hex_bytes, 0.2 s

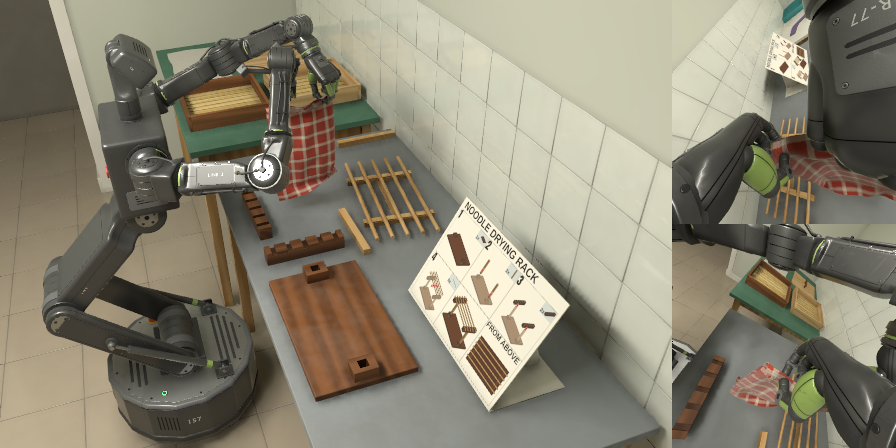R -189 824 1688, 0 100 0, -14 0 99, 0, tips 17 38 106, 19 55 107, 7 45 63, -10 43 56, -22 42 51. L -65 819 1731, 1 100 0, -69 0 73, 0, tips 18 -39 106, 19 -54 107, 7 -45 63, -10 -43 56, -22 -42 51. Base. Camera 1166, -2 59 81, 100 3 0

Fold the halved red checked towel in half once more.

7DC7477FA800800800FFF80080080080080080080080080080080080080080080084B7547FA800800800FFF800800800800800800800800800800800800800800800800800800
